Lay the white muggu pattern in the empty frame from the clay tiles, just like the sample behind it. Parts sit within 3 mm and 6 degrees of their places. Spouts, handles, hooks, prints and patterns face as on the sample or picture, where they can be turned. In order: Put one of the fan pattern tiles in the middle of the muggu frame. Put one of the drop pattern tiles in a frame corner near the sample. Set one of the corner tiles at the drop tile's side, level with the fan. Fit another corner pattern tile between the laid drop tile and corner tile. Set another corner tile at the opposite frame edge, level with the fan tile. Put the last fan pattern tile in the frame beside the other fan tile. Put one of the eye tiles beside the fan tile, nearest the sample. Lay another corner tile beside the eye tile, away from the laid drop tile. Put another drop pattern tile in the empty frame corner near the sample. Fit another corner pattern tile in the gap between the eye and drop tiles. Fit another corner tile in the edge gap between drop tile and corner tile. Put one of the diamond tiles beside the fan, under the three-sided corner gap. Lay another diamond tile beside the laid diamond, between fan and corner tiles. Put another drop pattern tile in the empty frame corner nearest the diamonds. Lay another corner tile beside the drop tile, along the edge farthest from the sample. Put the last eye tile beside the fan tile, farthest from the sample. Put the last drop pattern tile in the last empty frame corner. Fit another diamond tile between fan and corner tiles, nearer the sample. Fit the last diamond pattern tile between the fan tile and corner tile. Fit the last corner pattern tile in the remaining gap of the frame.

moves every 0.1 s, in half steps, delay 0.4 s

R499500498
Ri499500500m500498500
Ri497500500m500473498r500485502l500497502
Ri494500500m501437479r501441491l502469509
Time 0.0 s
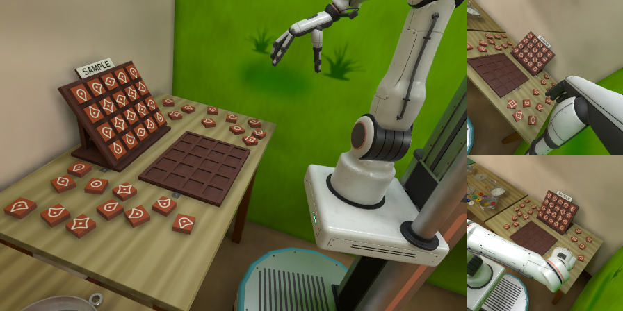C534 R567574526500600500400500506136t521485675i530648677m506649678r482650673l460647646e608496427

Ri493500499m502423446r502416458l509424494
Rm503444439r503429424l511414454
Rm502477456r501467434l506445432
Rm501495483r501494465l502484452
Rm500498491l499502479
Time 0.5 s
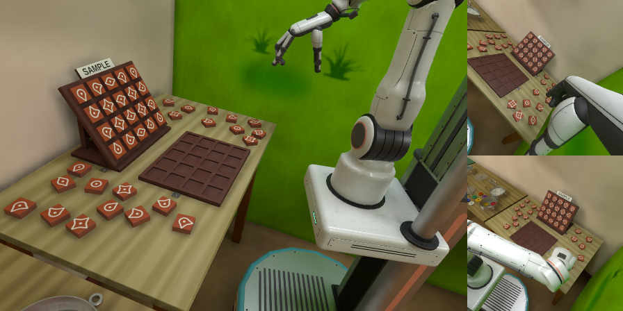C534 R567574526500600500400500506119t521485675i525648677m506601667r483608670l461627654e608496427

Rm500500494r501500497l501502495
R499502498r501501498l501501496
R499512498l501500497e500512500
R499524498e500528500
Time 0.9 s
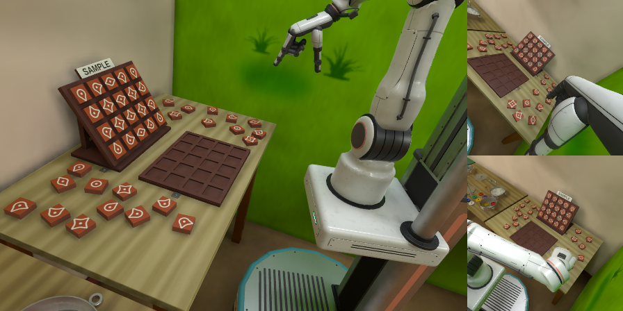C534 R567574526500600500400500506097t521484675i522643678m509562611r485556596l469554590e608496427

R501536497e500540500
R502546499e500542500
R500552500e501542502
R499546498e500540500
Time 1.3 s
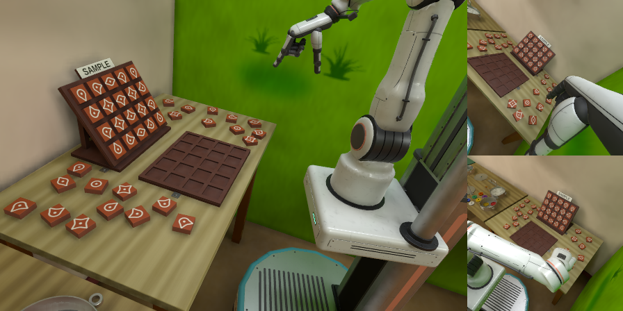C534 R567576526500600500400500505097t521484675i522643678m509562606r486557594l470555585e608497427

R499540498e500540500
R499538498e500540500
R499538498e500542500
R499540498e500542500
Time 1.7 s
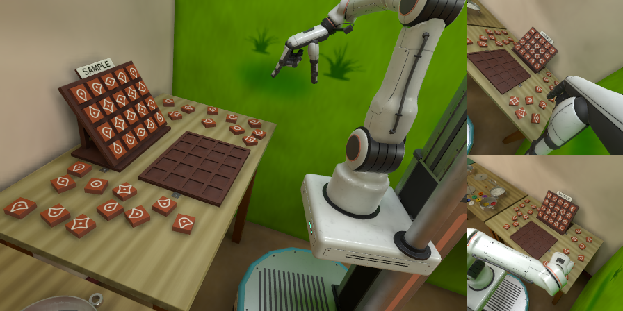C534 R567586526500600500400500505097t521484675i522643678m509562606r486557594l470555585e608506428

R500540500e500542500
R500540500e500542500
R499540498e500542500
R501542497e500542500
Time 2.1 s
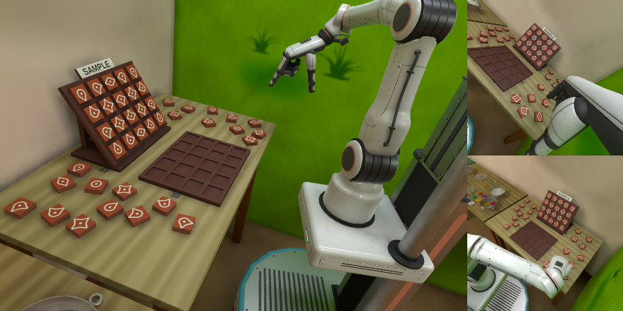C534 R567595526500600500400500505097t521484675i522643678m509562606r486557594l470555585e608514428

R499538498e499540498
R499536498e500540500
R499536498e500542500
R500528500e501542497
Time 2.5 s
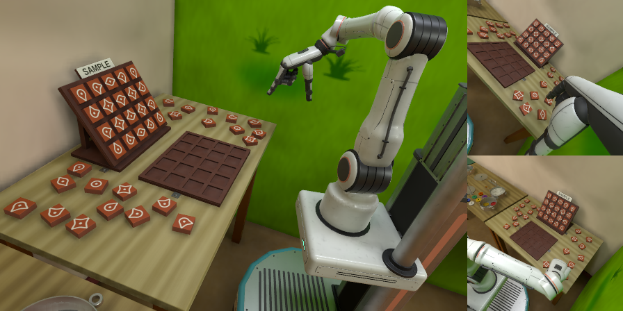C534 R567604526500600500400500505097t521484675i522643678m509562606r486557594l470555585e608524428

R500516500e499526498
R501504497
hold
hold
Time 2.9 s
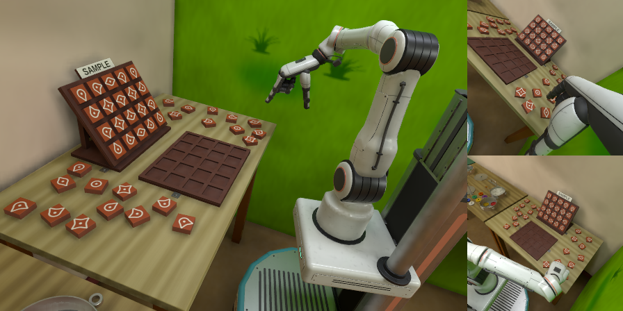C534 R567613526500600500400500505097t521484675i522643678m509562606r486557594l470555585e608533428

hold
B500500499
B503505491
B508513475
B513523457
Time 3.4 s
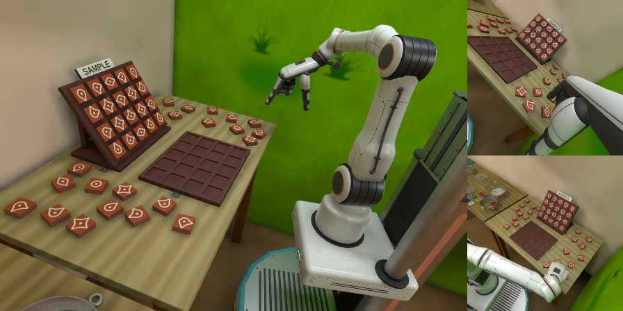C534 R567614526500600500400500505097t521484675i522643678m509562606r486557594l470555585e608536427

B517528446
B519530442
B517527447
B513521458
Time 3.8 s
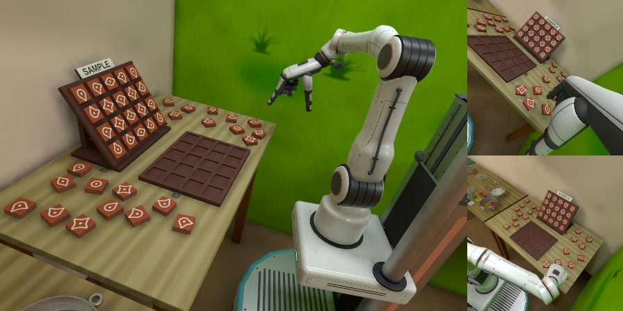C534 R571614526500600500401500511097t521484675i522643678m509562606r486557594l470555585e607536426

B508513474
hold
hold
hold
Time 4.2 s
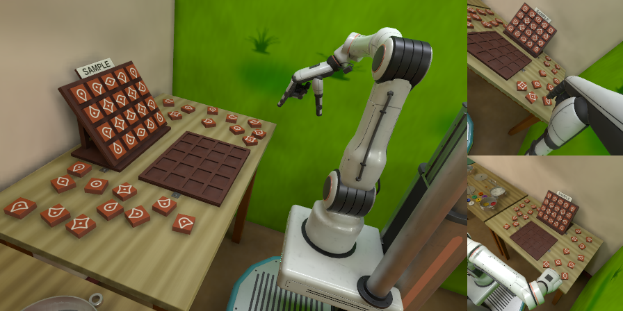C534 R580614521500600500404500527097t521484675i522643678m509562606r486557594l470555585e600536417

hold
hold
R470504497500506500500t500505501i499497500
R442514499501512501500t500510501i499491500
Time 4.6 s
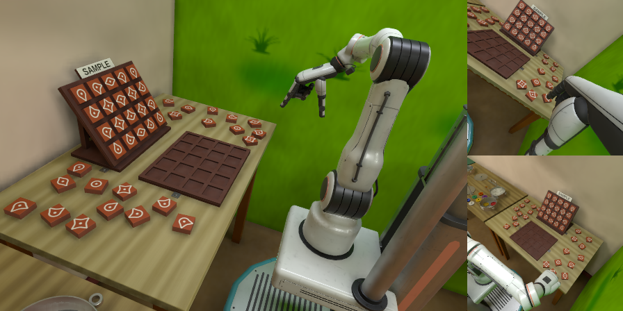C534 R582614520500600500404500529097t521484675i522643678m509562606r486557594l470555585e598536415

R431536498501512501500t500514501i500492500
R434556499501512501500t500513500i500494498
R435568497501514501500t500512500i500493499
R434568499503514503500t500513500i500489500
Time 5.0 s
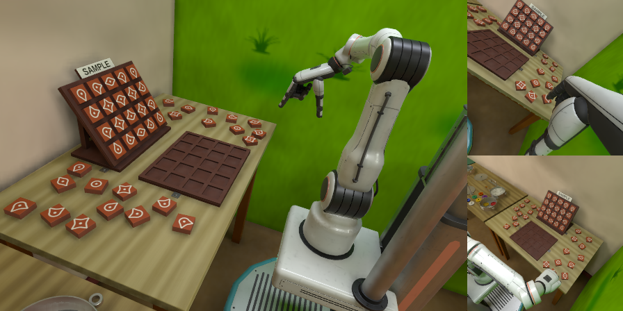C534 R578615520500600499405500532092t521487676i521639679m509562606r486557594l470555585e598536414

R422562498504516502500t500513500i500487500
R417554498504516502500t500512500i500488500
R436536496503512503500t500511500i500489500
R465522497503508503500t500503500i500496500m500500499
